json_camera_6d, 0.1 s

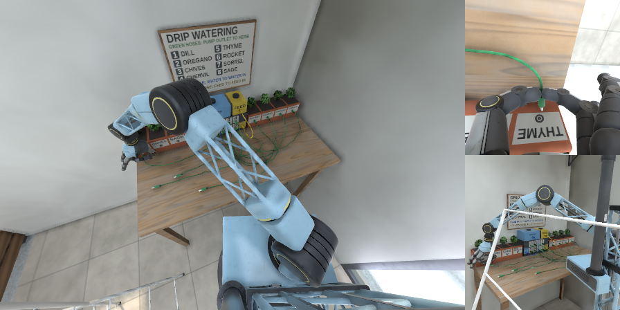R -523 27 918, -14 53 84, -92 24 -31, 0, tips 0 -15 157, 30 108 169, 0 8 160, -30 109 169. Base. Head -2 54. Camera 1605, 0 -59 -81
{"arm": {"position": [-0.523, 0.027, 0.918], "rotation": [0.367, 0.813, -0.452, -0.919, 0.241, -0.312], "gripper": 0.000, "thumb": [0.000, -0.015, 0.157], "index": [0.030, 0.108, 0.169], "middle": [0.000, 0.008, 0.160], "ring": [-0.030, 0.109, 0.169]}, "base": [0.000, 0.000, 0.000], "head": [-0.028, 0.938]}

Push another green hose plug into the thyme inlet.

{"arm": {"position": [-0.525, 0.021, 0.918], "rotation": [0.357, 0.829, -0.430, -0.921, 0.238, -0.307], "gripper": 0.000, "thumb": [0.000, -0.013, 0.157], "index": [0.030, 0.108, 0.169], "middle": [0.000, 0.005, 0.158], "ring": [-0.030, 0.108, 0.170]}, "base": [0.000, 0.000, 0.000], "head": [-0.028, 0.938]}
